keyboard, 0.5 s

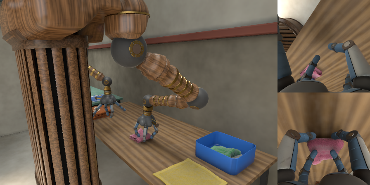R 26 608 1255, -10 98 15, -98 -12 14, 73, tips 0 -46 179, 46 0 179, 0 46 179, -46 0 179. L -264 510 1464, 0 100 0, -52 0 85, 44, tips 0 32 179, 146 0 157, 0 -32 179, -144 0 159. Base. Camera 649, -1 22 98, 100 4 0

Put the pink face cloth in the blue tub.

R> a1 f14
